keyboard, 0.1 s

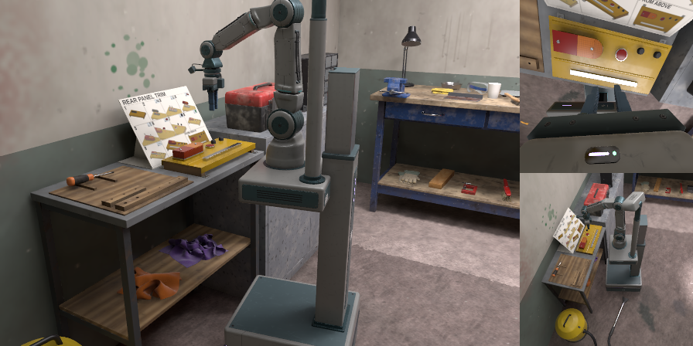R -187 354 1828, 0 100 0, 23 0 97, 28. Base. Camera 1433, 0 33 94, 100 0 0

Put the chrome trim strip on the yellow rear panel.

> a2 r9 w1 e4
